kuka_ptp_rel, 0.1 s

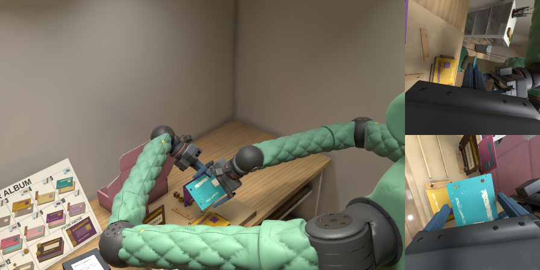R joints 72 21 -84 114 -139 66 -17, 697 207 1003, 48 51 -72, 73 22 65, 110. L joints 69 43 -70 88 -53 96 -16, 751 167 1021, -58 -54 -61, -62 -20 76, 2. Torso joints 717. Camera -368 818 1942, 75 -42 -51, -50 -87 -2

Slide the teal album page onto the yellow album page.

R: GRIP(70.0)
L: GRIP(0.0)
